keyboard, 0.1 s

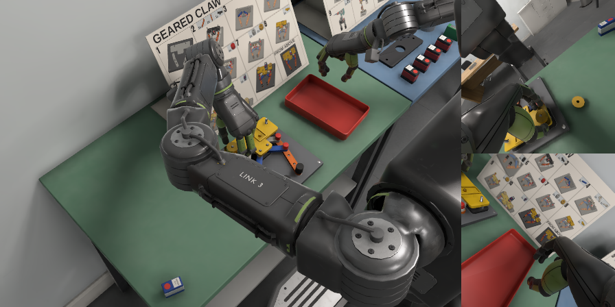R 271 839 832, 0 100 -1, -86 0 50, 36, tips 15 21 124, 23 72 126, 7 72 125, -10 40 66, -21 39 60. L 9 853 610, 0 100 -1, -68 1 73, 35, tips 15 -21 124, 24 -72 125, 6 -71 125, -10 -41 62, -22 -39 56. Base. Camera 915, 0 82 57, 100 0 0

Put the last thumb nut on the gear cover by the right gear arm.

L> x1 little 1 -1 1
